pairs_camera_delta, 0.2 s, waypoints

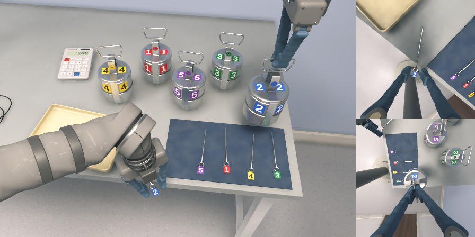R 220 -126 639, -1 62 79, -1 -79 62, 0. L -62 165 725, 10 58 81, 89 -41 18, 28. Camera 1490, 1 -62 -79

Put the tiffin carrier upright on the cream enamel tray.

R: position x=+0 y=+0 z=-1 | L: position x=+1 y=+7 z=+0 rotation rx=+6.2 ry=+8.9 rz=-6.9
